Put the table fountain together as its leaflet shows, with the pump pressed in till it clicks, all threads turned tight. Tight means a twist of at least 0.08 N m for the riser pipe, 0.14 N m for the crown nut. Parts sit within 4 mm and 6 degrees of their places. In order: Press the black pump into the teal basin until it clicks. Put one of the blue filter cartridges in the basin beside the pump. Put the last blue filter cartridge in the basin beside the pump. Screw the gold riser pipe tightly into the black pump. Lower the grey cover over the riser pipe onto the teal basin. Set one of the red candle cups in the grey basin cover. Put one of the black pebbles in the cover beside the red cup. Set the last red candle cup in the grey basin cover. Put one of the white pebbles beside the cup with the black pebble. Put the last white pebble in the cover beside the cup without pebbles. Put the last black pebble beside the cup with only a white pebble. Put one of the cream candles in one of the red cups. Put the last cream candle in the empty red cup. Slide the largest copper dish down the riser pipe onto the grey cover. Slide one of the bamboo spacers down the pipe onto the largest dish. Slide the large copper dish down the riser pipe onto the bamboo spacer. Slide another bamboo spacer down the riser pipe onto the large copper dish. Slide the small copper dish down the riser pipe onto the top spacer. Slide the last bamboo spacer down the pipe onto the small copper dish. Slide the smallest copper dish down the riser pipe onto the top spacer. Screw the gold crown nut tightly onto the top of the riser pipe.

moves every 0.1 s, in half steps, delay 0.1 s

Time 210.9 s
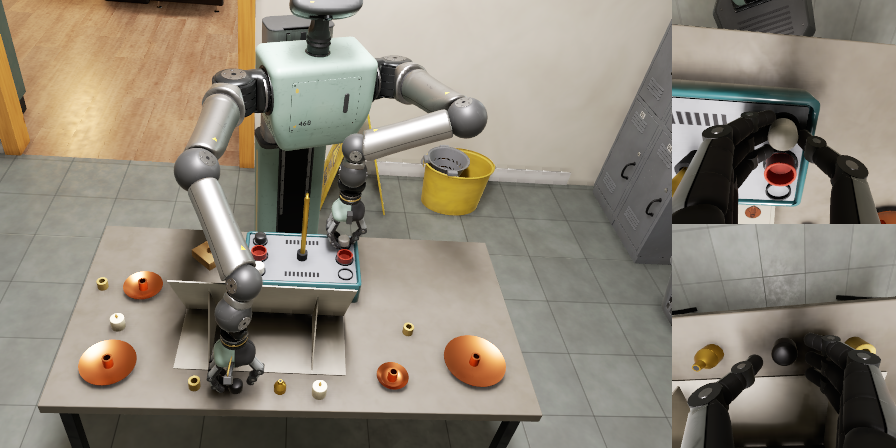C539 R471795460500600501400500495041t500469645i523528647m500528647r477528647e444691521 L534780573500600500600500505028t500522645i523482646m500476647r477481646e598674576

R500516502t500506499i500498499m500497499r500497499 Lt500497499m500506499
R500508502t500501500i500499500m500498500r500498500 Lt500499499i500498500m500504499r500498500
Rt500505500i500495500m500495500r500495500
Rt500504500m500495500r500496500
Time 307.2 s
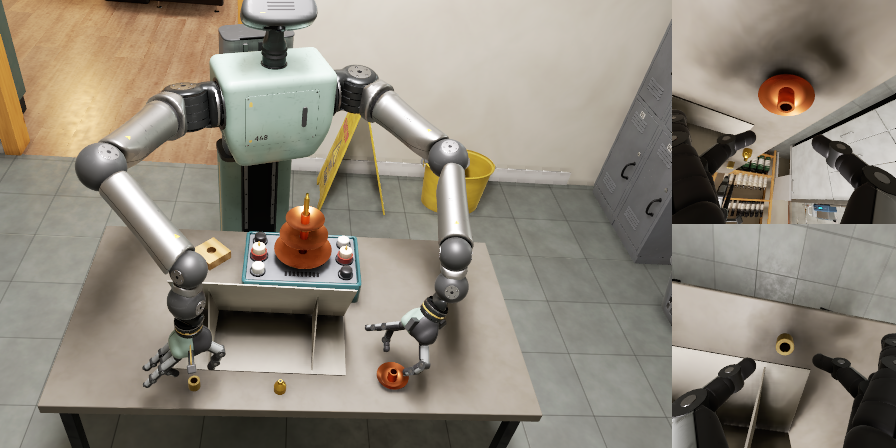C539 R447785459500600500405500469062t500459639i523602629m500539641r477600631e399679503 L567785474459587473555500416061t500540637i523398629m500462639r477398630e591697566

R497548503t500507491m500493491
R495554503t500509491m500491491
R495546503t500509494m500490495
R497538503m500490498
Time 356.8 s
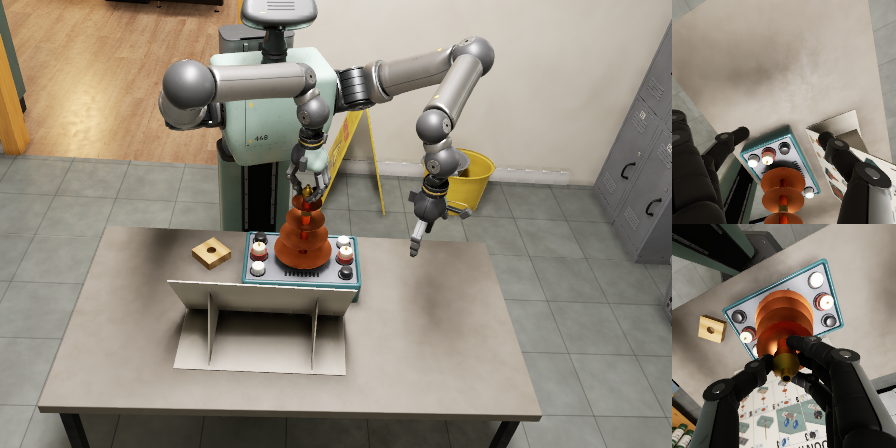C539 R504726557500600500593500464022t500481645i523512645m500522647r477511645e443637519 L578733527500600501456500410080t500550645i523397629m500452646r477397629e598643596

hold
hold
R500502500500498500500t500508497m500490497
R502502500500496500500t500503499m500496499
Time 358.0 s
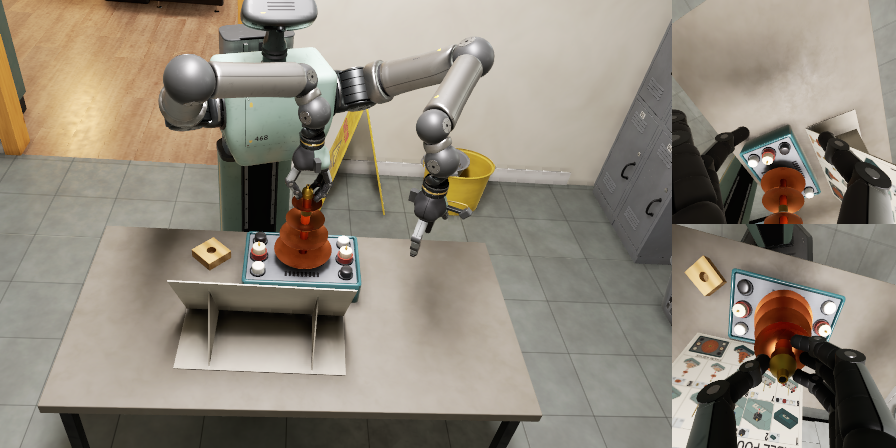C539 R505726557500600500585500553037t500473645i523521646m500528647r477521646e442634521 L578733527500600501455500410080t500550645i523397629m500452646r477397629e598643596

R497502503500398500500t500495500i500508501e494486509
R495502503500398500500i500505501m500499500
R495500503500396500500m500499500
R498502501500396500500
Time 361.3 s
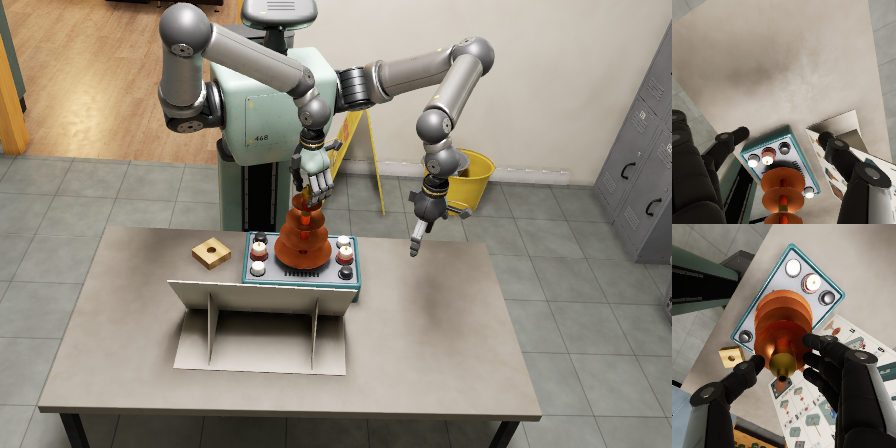C539 R504726557500600501570500429038t500471645i523526647m500527647r477527647e438618539 L578733527500600500455500410080t500550645i523397629m500452646r477397629e598643596

R495502503500506500500t500511500i500489500m500490500r500489500
R497500503500506500500t500512500i500493500m500489500
R499500504500506500500t500505500i500494500m500495500r500494500
R500502502500512500500t500501499i500499499m500498499r500499499
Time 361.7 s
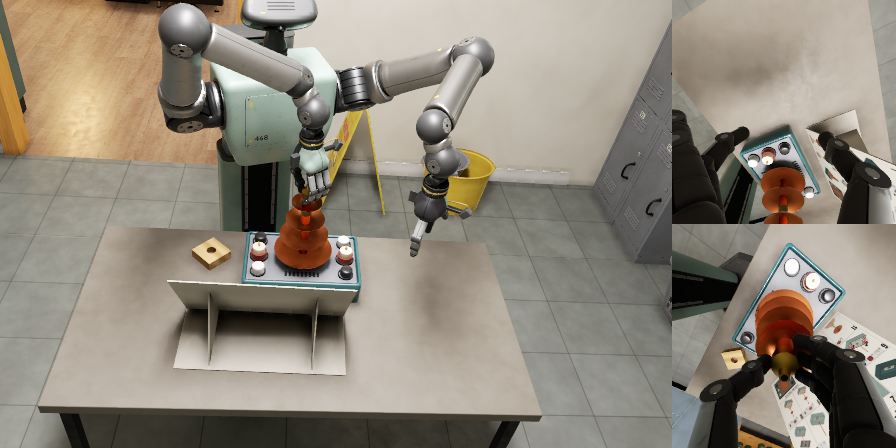C539 R504726557500600501566501425025t500478645i523517647m500521648r477517647e438618538 L578733527500600500455500410080t500550645i523397629m500452646r477397629e598643596

R500502502500542500500t500505498i500498499m500495498r500498499e502502499
R500502502500574500500t500510496i500496498m500493497r500496498
R498502501500590500500t500512495i500495498m500492497r500495498
R498502501500594500500i500495498m500491497r500495498
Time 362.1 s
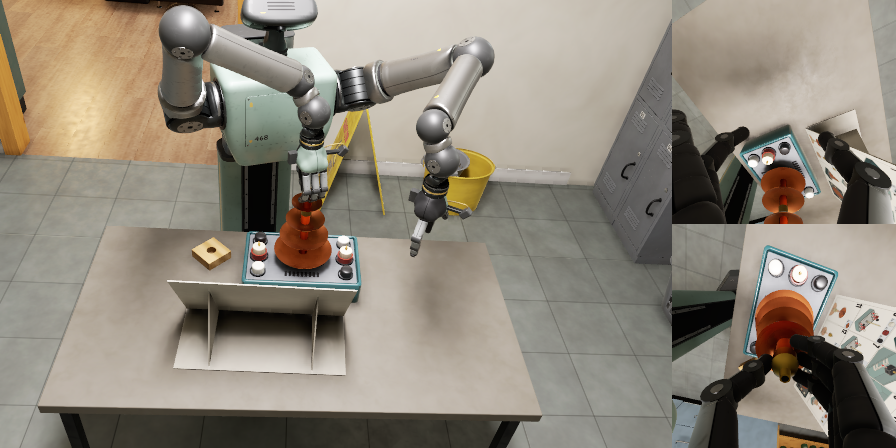C539 R504726557500600501527501404023t500480644i523514645m500521647r477514645e438619536 L578733527500600500456500410080t500550645i523397629m500452646r477397629e598643596

R500502502500596500500t500510496i500497499m500490497r500497499e503508488
R500500500498594500500t500509497
R500500500500594500500
R498502500500588500500m500489497
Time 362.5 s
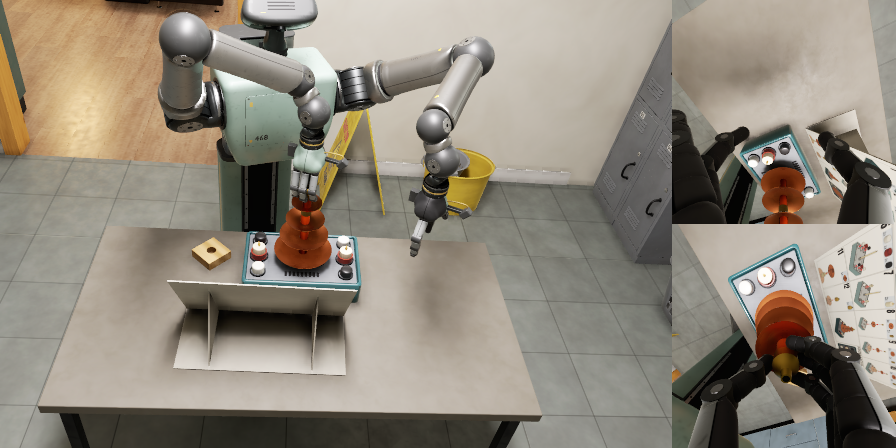C539 R505726557500600500458500409023t500481644i523511644m500522647r477511644e439621533 L578733527500600500456500410080t500550645i523397629m500452646r477397629e598643596

R498502500500556500500t500510497
R498500501500520500500
hold
hold
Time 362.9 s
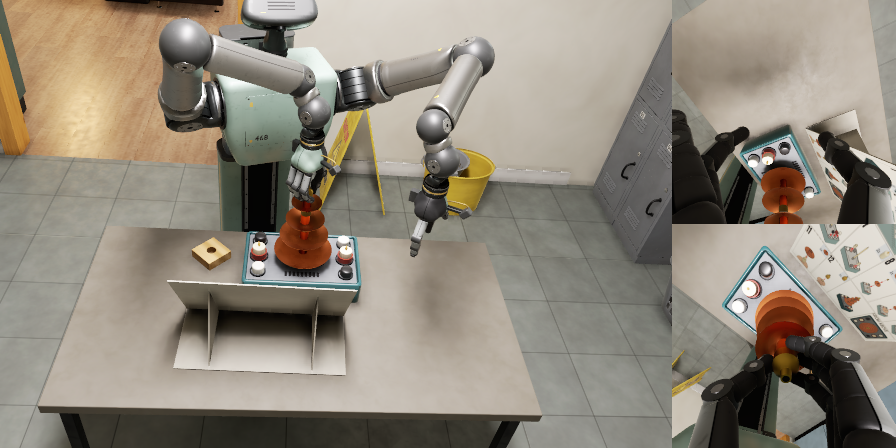C539 R505726557500600501436500423023t500481644i523511644m500521647r477511644e439623532 L578733527500600500455500410080t500550645i523397629m500452646r477397629e598643596

R500502502500502500500t500513495i500498500m500487496r500497500
R501502504500508500500t500522490i500493498m500482494r500493498
R501502504500526500500t500526488i500491497m500479493r500491497
R501502502500544500500t500525488i500492497m500477492r500492497e502502499
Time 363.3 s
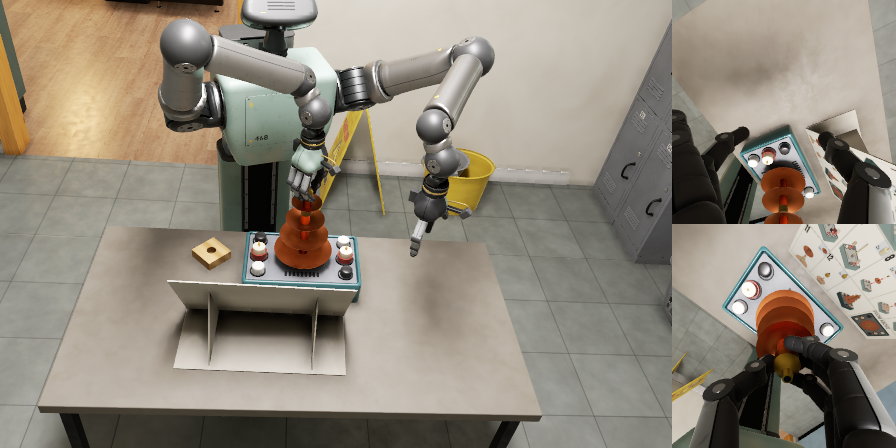C539 R505726558500600501430500429022t500484644i523506643m500523647r477506643e440623532 L578733527500600500455500410080t500550645i523397629m500452646r477397629e598643596

R500500500500552500500i500494498m500474491r500494498
R498500500500554500500t500523488m500472490
R498502500500556500500
R498502500500556498500
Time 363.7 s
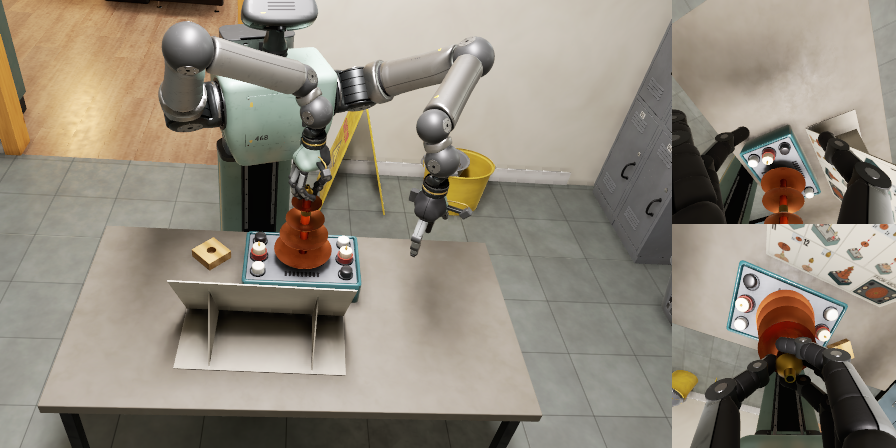C539 R506726557499600500406500467021t500485643i523500641m500524647r477500641e441624530 L578733527500600500456500410080t500550645i523397629m500452646r477397629e598643596

R496500499500554498500
R496500499500554500500e497504495
R498502500500554500500
R496500499500556500500t500522489
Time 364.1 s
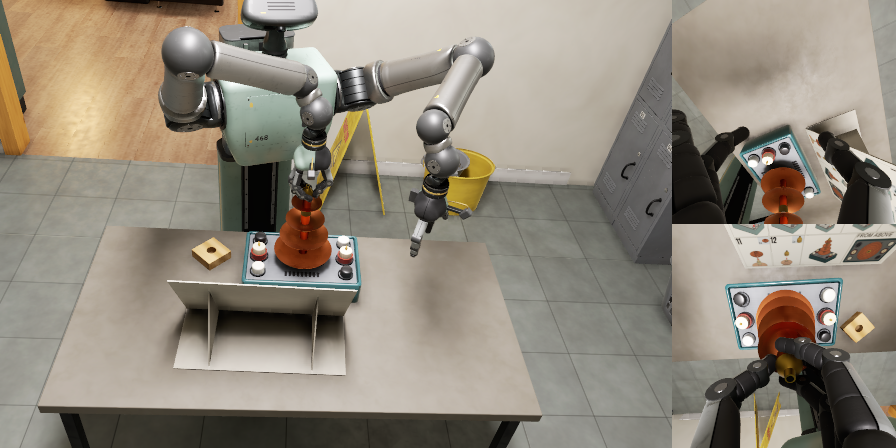C539 R506726557499600501400499502021t500485643i523500641m500524647r477500641e441625529 L578733527500600500455500410080t500550645i523397629m500452646r477397629e598643596

R496500499500556498500
R496502499499554498500
R496500499498554500500
R496500501500556500500t500521490i500500501e499504496
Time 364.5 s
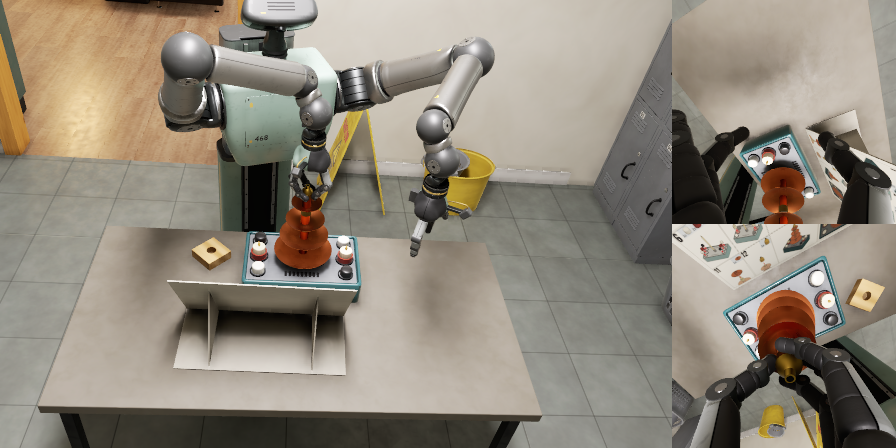C539 R506726556500600500409500542021t500485644i523500641m500524647r477500641e441628527 L578733527500600500455500410080t500550645i523397629m500452646r477397629e598643596

R496502501500556500500
R496502499500554498500
R496500501500554498500
R496500501498556500500t500519491i500501500m500473490r500501501
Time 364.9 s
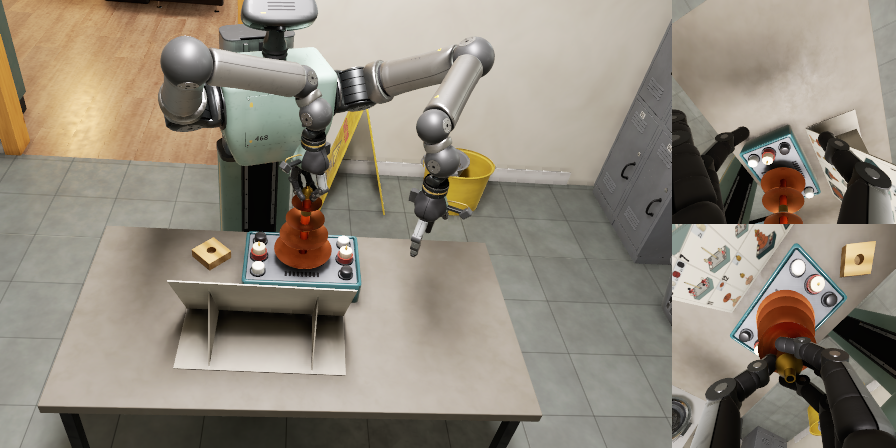C539 R505726556500600501434499575021t500485644i523500642m500524647r477500641e440629525 L578733527500600500455500410080t500550645i523397629m500452646r477397629e598643596

R496502501498554500500e500502498
R496502501500554500500t500518492m500473491r500502501
R496500501500556500500
R496502501500556500500i500501500m500474491
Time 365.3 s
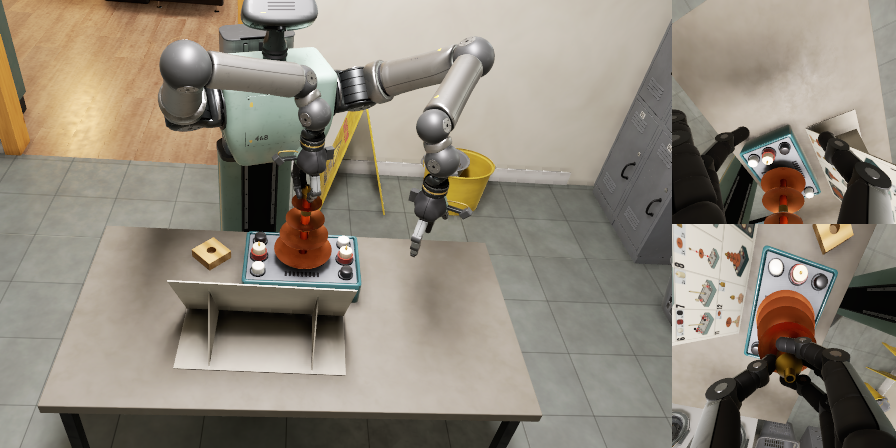C539 R505726556500600501474499597022t500485644i523501642m500524648r477501642e440630524 L578733527500600500455500410080t500550645i523397629m500452646r477397629e598643596

R496502501498554500500
R495500503498554500500e500502498
R497502503498556500500
R497502503500556500500
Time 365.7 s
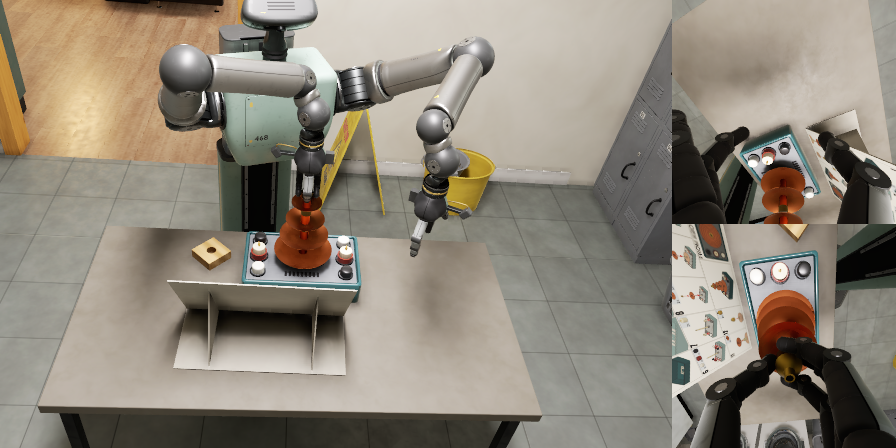C539 R504726556500600500510500600022t500485644i523502642m500524648r477502642e440632523 L578733527500600500455500410080t500550645i523397629m500452646r477397629e598643596

R495502503500556500500
R495502503500554500500e499504498
R497502503500554500500
R497502503498556500500
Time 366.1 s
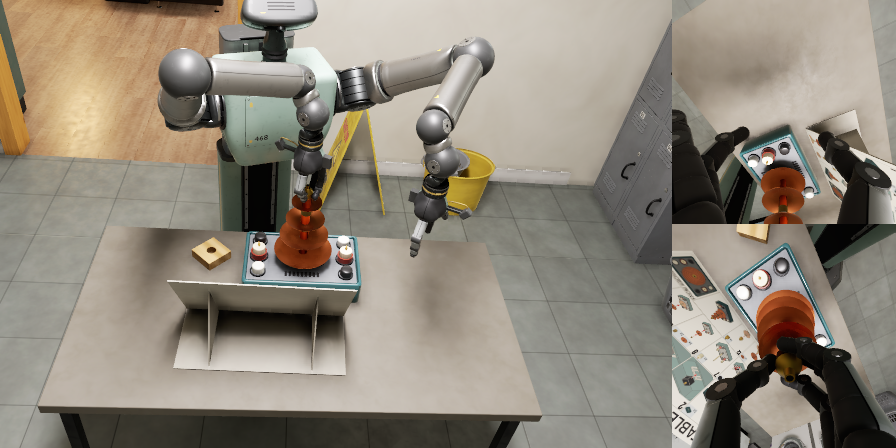C539 R504726556500600501548499588022t500485644i523502642m500524648r477502642e440633521 L578733527500600501455500410080t500550645i523397629m500452646r477397629e598643596

R497502503498558500500
R497502503500554500500m500472490r500499500
R497502503500534500500
hold
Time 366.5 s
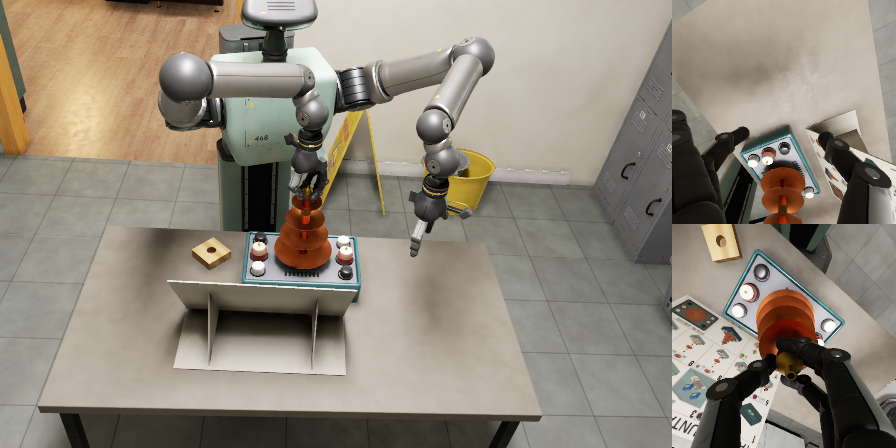C539 R504726556501600500575499566022t500485644i523501641m500525648r477501642e441635520 L578733527500600500456500410080t500550645i523397629m500452646r477397629e598643596

Rt500517493i500501501m500471489r500501500
Rt500516493i500502501
hold
R498500501500504502500t500515494i500502502r500501501
R499500504500508502500m500472490
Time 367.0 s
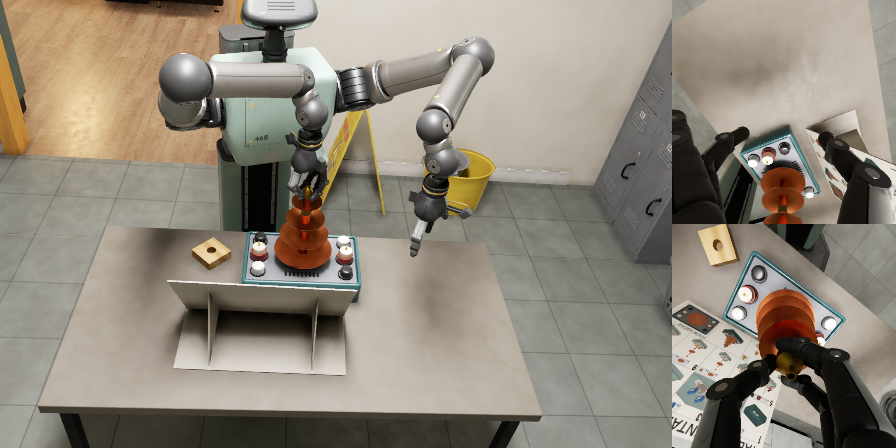C539 R504726556501600500576499565023t500484644i523501641m500525648r477502642e441635520 L578733527500600500455500410080t500550645i523397629m500452646r477397629e598643596

R499502504500524500500
R497502503500540500500e498500500
R495502503500548500500t500514494m500474491r500501500
R497500503500546500500t500513495i500502500m500478492
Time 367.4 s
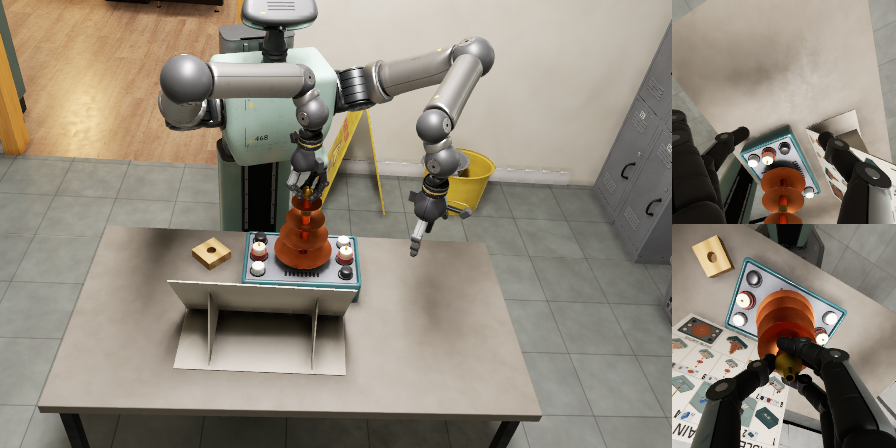C539 R503726556500600500588500548022t500484645i523502643m500524648r477503643e441635520 L578733527500600501455500410080t500550645i523397629m500452646r477397629e598643596

R500500502500530500500t500512496m500479493r500502501
Rt500511496i500502501m500477492
R498502501
R498502501
